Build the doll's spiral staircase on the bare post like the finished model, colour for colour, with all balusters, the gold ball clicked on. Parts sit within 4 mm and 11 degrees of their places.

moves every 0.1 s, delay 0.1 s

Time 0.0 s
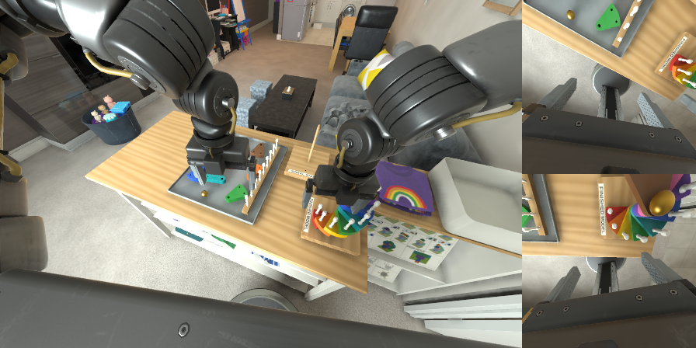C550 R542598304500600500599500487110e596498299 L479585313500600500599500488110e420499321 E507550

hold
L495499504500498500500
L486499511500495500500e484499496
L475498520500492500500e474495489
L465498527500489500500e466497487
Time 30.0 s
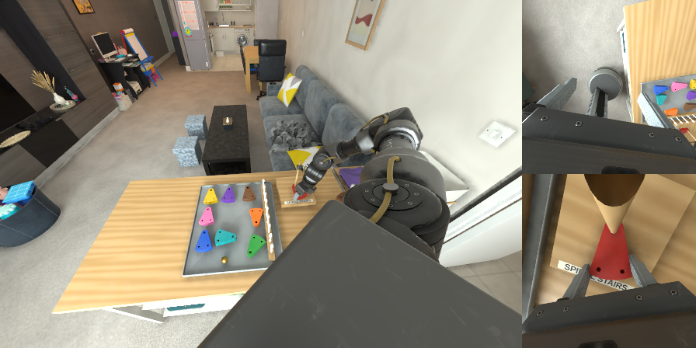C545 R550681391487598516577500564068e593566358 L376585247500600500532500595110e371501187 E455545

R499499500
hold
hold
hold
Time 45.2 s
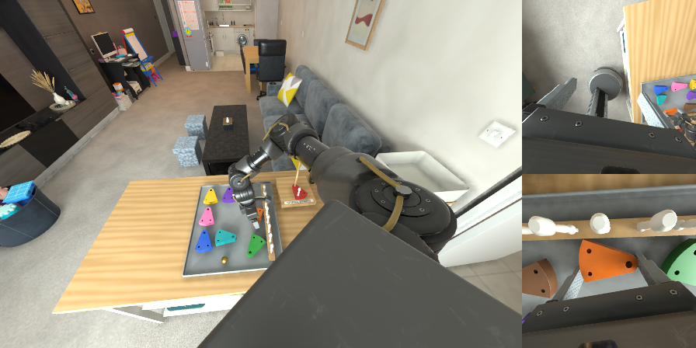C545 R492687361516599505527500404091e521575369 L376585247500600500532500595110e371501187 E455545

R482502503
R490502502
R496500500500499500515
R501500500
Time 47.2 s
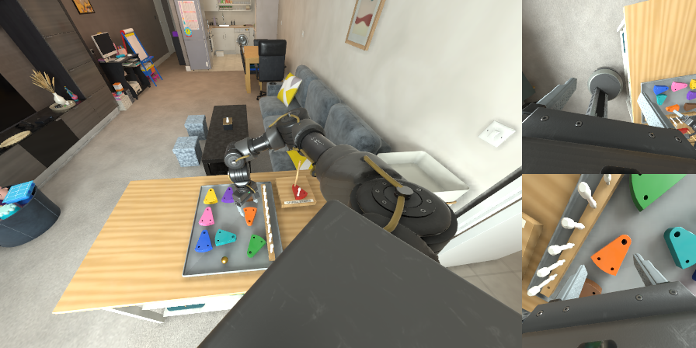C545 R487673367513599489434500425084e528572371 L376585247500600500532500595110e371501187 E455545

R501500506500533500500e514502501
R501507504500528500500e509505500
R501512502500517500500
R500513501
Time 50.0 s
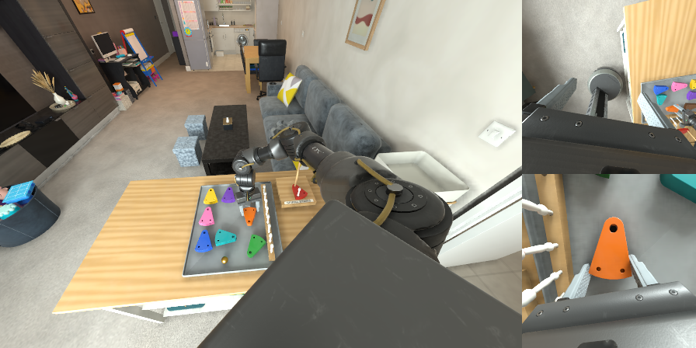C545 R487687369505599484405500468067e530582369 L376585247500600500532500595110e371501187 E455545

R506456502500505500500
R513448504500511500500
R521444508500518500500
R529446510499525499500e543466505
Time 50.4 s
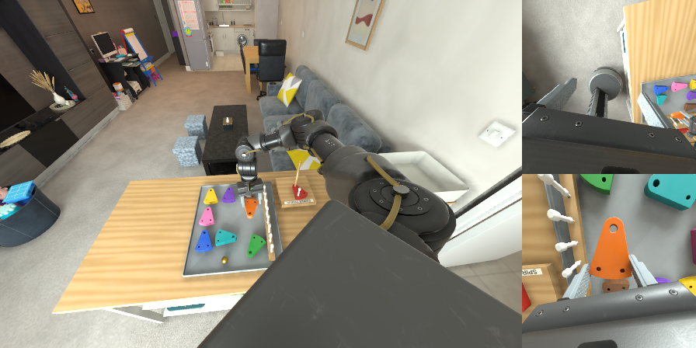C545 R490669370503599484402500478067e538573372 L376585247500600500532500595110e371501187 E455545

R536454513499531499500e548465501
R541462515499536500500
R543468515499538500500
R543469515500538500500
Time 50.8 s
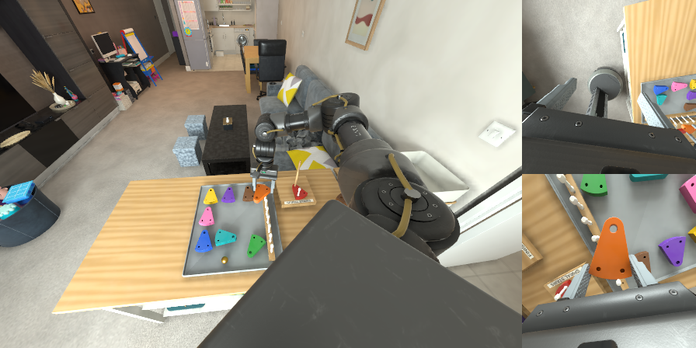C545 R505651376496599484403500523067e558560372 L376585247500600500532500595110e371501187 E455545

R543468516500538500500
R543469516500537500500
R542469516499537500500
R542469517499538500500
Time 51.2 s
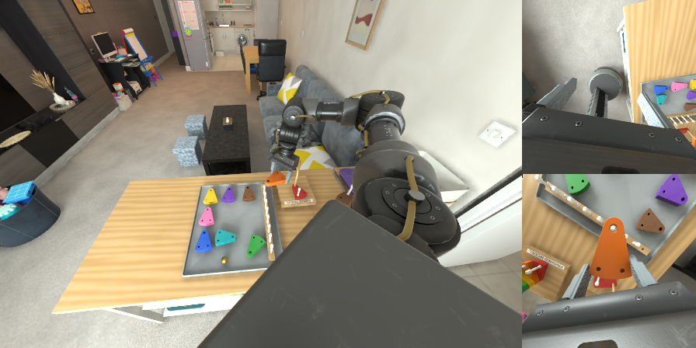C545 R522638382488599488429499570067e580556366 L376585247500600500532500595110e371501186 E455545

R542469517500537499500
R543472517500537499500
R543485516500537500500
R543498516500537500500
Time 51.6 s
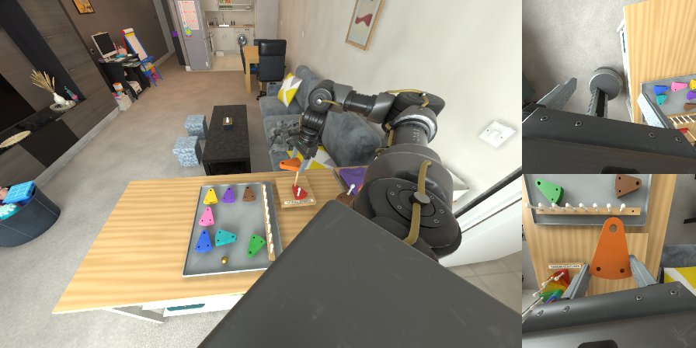C545 R540626389483599496474500597067e596553357 L376585247500600500532500595110e371501187 E455545

R539506515500533500500
R532507513500528500500
R523507509500520499500
R514504506500512499500
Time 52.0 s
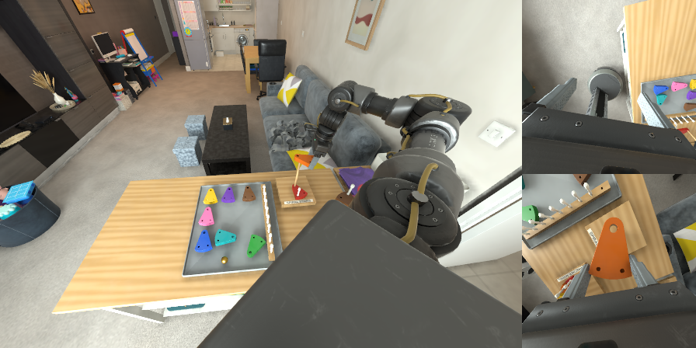C545 R555628395483598503519500598067e605554349 L376585247500600500532500595110e371501186 E455545

R506502503500505500500
R502500500500502500500
hold
hold
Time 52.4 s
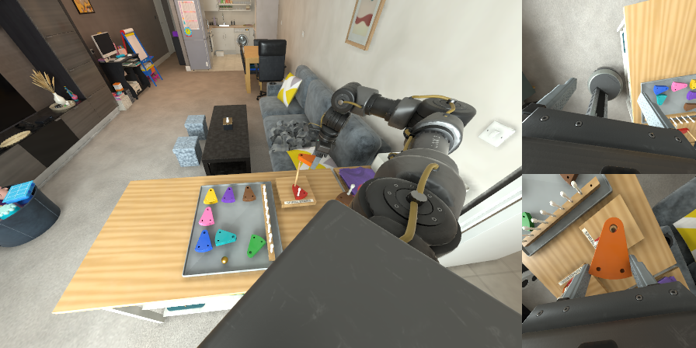C545 R558629396484599504527500596067e607554348 L376585247500600500532500595110e371501187 E455545

R500500500
hold
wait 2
R499504499501502500500
R499508498501503500500
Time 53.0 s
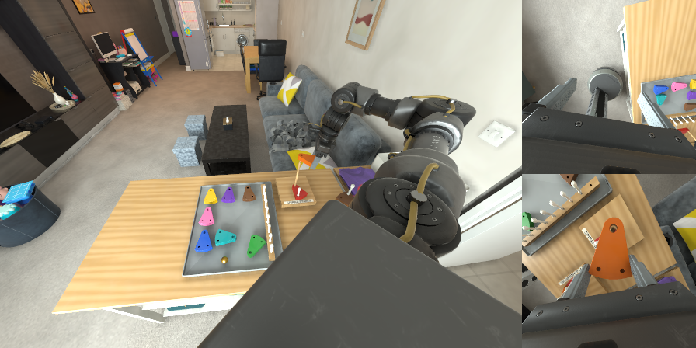C545 R558629396484599504527500596067e607554348 L376585247500600500532500595110e371501187 E455545

R500509498
R500509499
R500508500
R500508500
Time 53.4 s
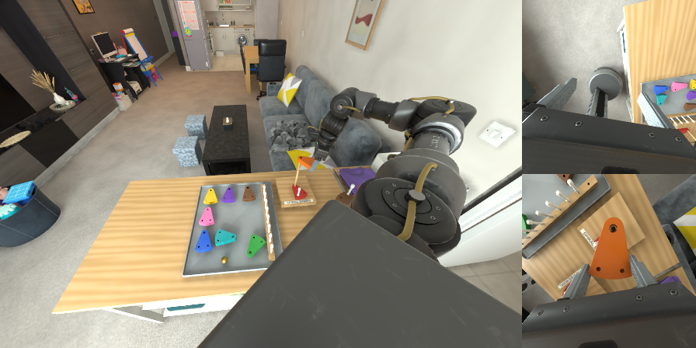C545 R557633396484599505529500596067e608554348 L376585247500600500532500595110e371501187 E455545

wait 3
R500500500
hold
hold
R500506499
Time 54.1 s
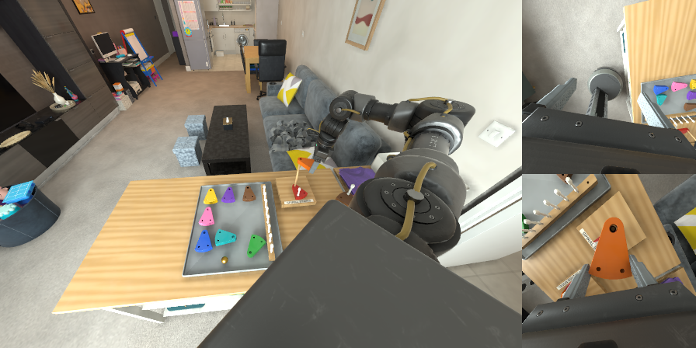C545 R557635396484599505529500596067e607554348 L376585247500600500532500595110e371501187 E455545

R500513499
R500517500
R500517500
R500516500
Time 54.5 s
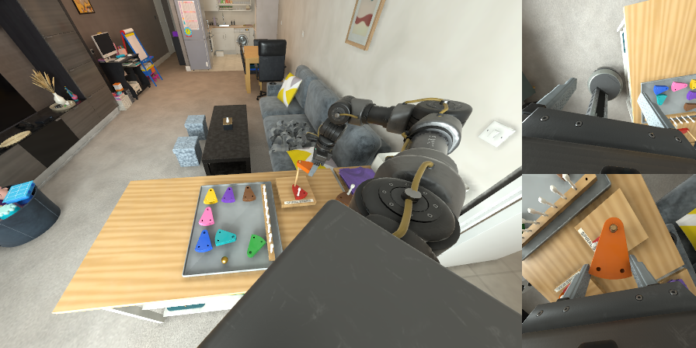C545 R557640396484599505529500596067e607555348 L376585247500600500532500595110e371501187 E455545

R500516500
R500516500
R500516500
R500516500
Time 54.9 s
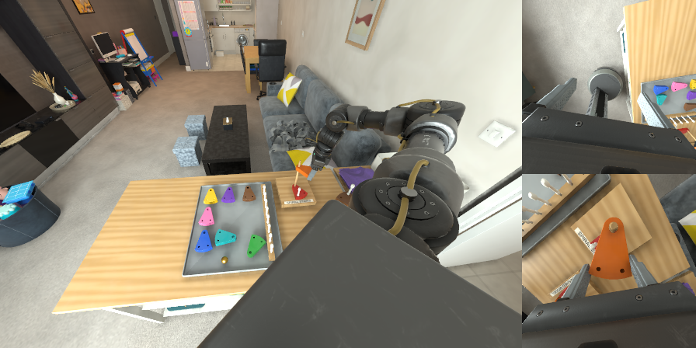C545 R557647396484599505529500596067e606555349 L376585247500600500532500595110e371501187 E455545

R500517499
R500516500
R500516500
R500516500
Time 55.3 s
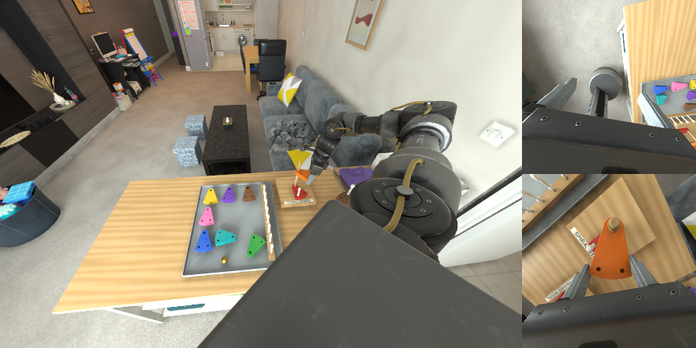C545 R557654396484599505529500596067e604557351 L376585247500600500532500595110e371501186 E455545

R500516499
R500516499
R500516500500501500500
R500516500
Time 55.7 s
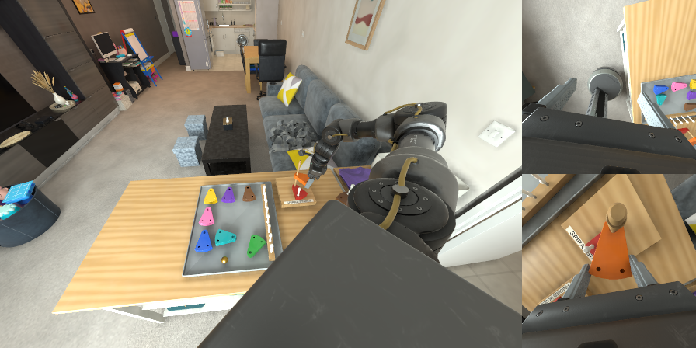C545 R557661396484599505529500596067e602558352 L376585247500600500532500595110e371501187 E455545

R500517500
R500517500
R500516500
R500516500
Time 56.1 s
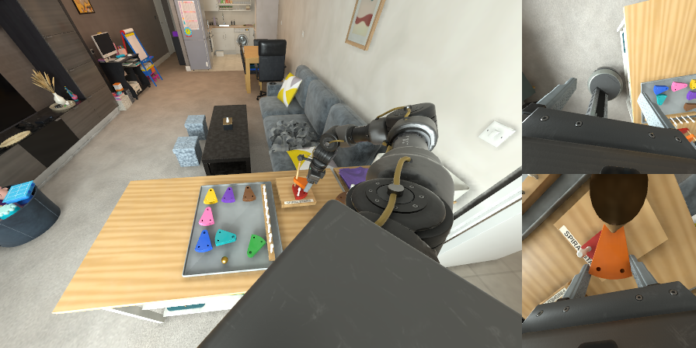C545 R557668396484599505530500596067e600560354 L376585247500600500532500595110e371501187 E455545

R500516500
R500515500
R500514500e492502506
R500510500e494501504
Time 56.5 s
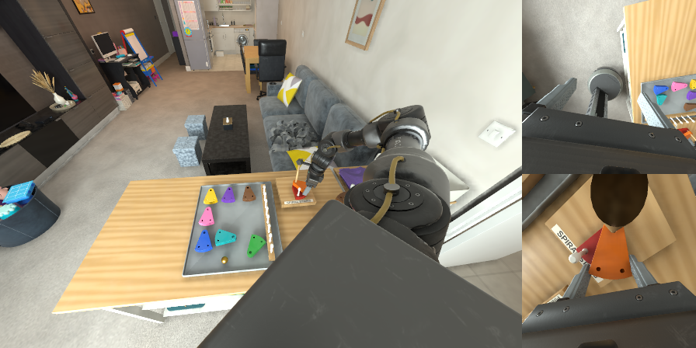C545 R557674396484599505530500595067e597563356 L376585247500600500532500595110e371501187 E455545

R499505500
hold
R500500500500500500515
hold
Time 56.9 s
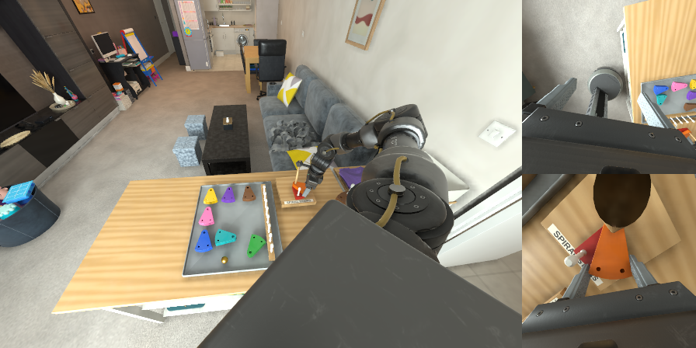C545 R557676396484599505530500595067e595563357 L376585247500600500532500595110e371501186 E455545

hold
hold
hold
hold
R500487500
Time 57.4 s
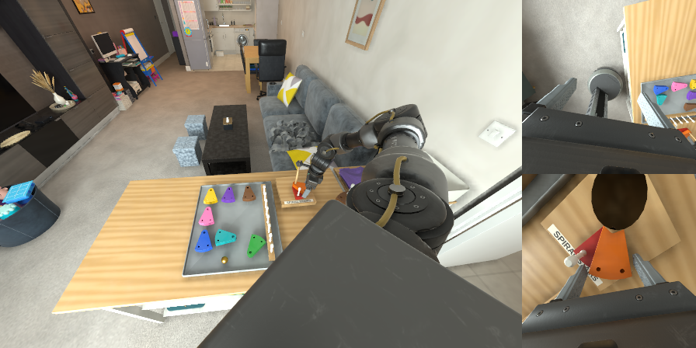C545 R557676396484599505530500595082e595563357 L376585247500600500532500595110e371501186 E455545

R499471500
R496455500
R493445499
R490437499
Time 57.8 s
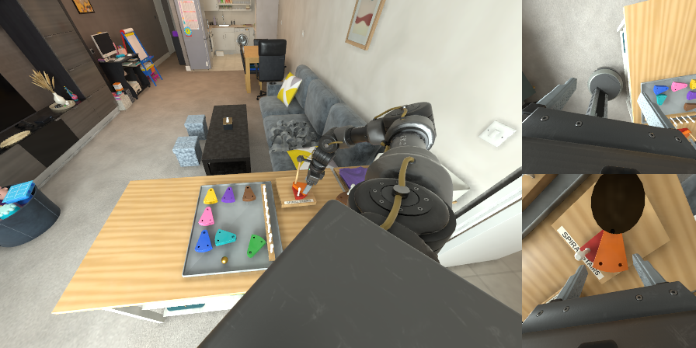C545 R557666396484599505530500595082e599559354 L376585247500600500532500595110e371501186 E455545

R489435499
R489435500
R486437500499501500460
R470453499499501500460
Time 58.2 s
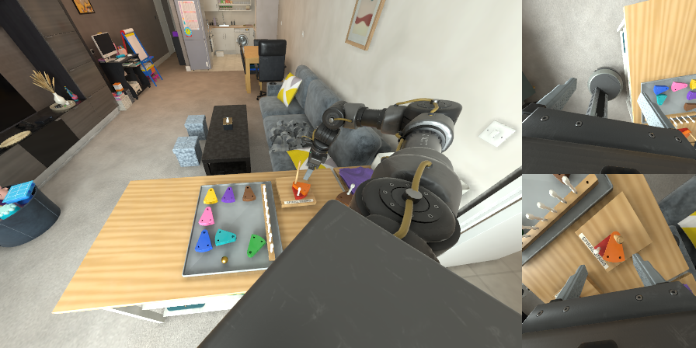C545 R552640396484598506530499595082e605555350 L376585247500600500532500595110e371501187 E455545

R452471499499501500460
R441494499500501500460
R442514499500501500472e461498526 Le500500501
R449534499
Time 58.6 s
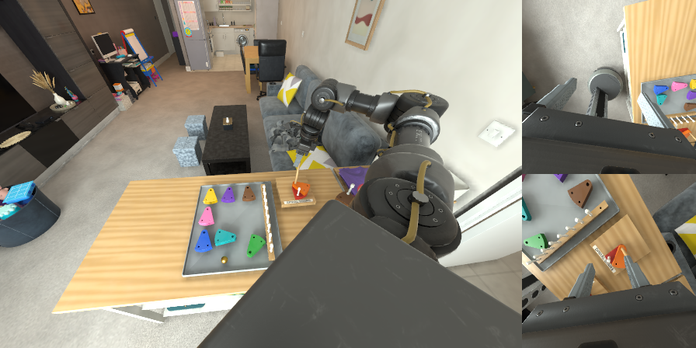C545 R536627396484598506531500595046e596553357 L376585247500600500532500595110e371501187 E455545

R456545499500501500500
R462553498
R463552499500501501500
R466548499500501501500
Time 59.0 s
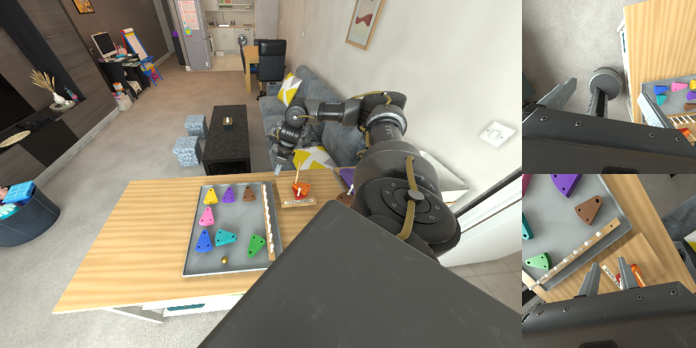C545 R517643395484599506533500595032e580557366 L376585247500600500532500595110e371501187 E455545

R471539499
R479528499
R488517499
R495507500
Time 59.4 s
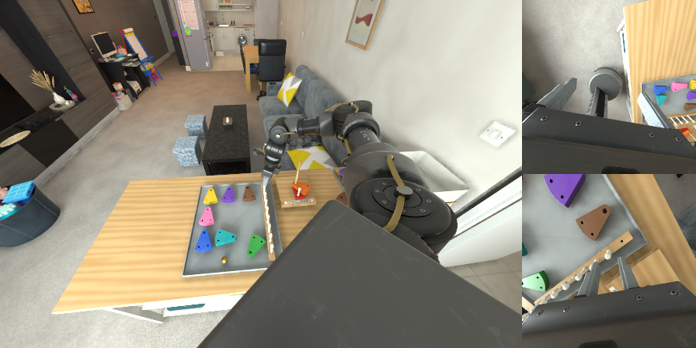C545 R505660394484599505533500594032e567565370 L376585247500600500532500595110e371501186 E455545

R500502500
hold
hold
hold
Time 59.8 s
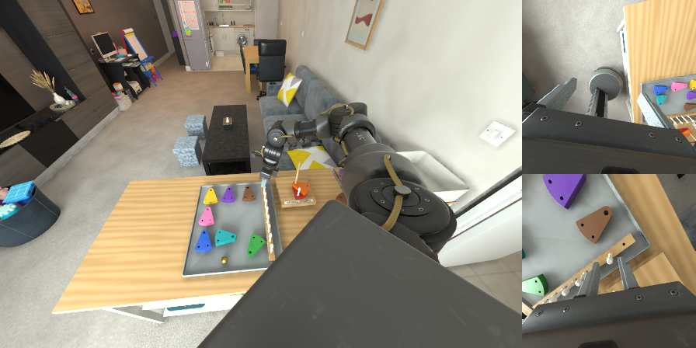C545 R504662395484598506533500594032e566566370 L376585247500600500532500595110e371501187 E455545

R499507501
R500515501
R500518500
R501516500e494504501
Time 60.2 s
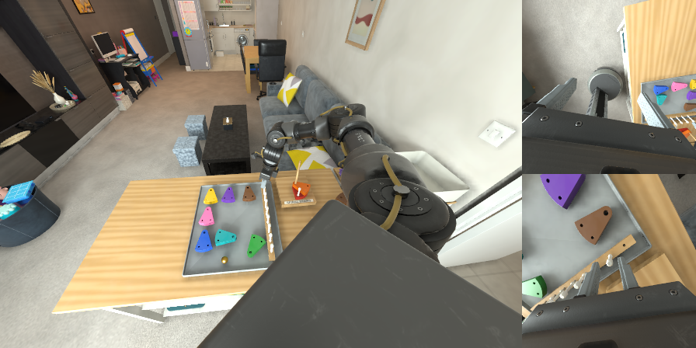C545 R504665395484598506533500594032e565568370 L376585247500600500532500595110e371501187 E455545

R500513500e494504501
R500510500
hold
hold
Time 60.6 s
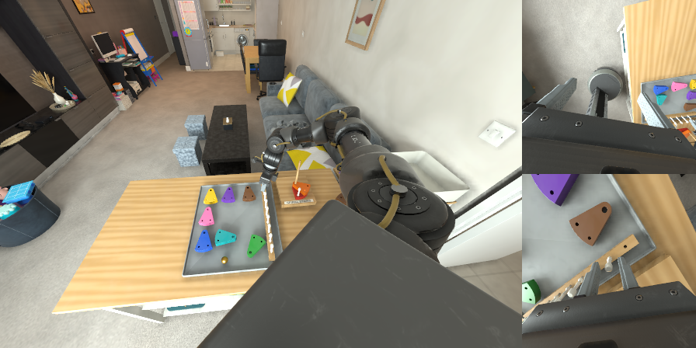C545 R504671395484598506533500594032e563570370 L376585247500600500532500595110e371501186 E455545

hold
R500500500500501500468
hold
R500500500500500500500
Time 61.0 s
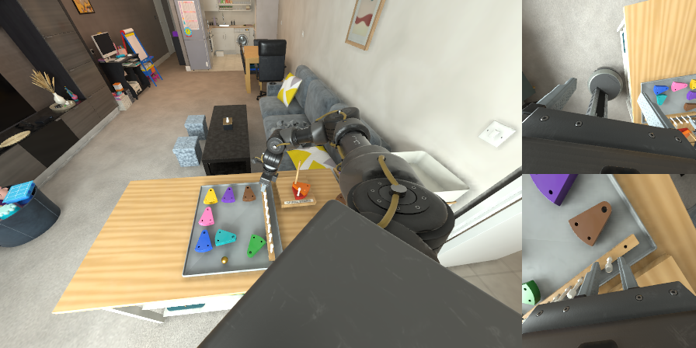C545 R504671395484598506534500594024e563570370 L376585247500600500532500595110e371501187 E455545

hold
hold
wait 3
R500487500
R503472499500501500500
